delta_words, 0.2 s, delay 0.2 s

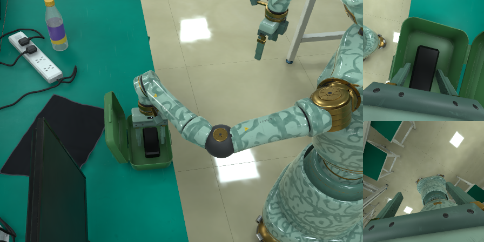R 327 858 1018, 0 100 0, 57 0 82, 110. L -50 1065 765, 5 95 -30, -99 0 -15, 65. Camera 1089, 4 78 62, 100 -5 0

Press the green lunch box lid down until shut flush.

R right 0 L right 1 up 57 tipaway 2 tipleft 1
